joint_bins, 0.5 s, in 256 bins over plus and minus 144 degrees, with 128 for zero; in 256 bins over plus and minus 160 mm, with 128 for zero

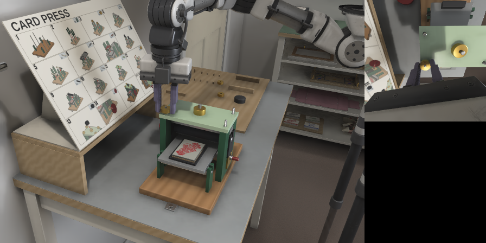R joints -6 111 -96 78 -68 88 161, 650 422 183, -1 1 -100, -98 -20 0, 25. Torso joints 618. Base. Camera 357 1095 550, 30 -82 -48, -93 -37 4

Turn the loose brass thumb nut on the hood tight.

128 128 128 128 128 128 131 81 128 128 128 128
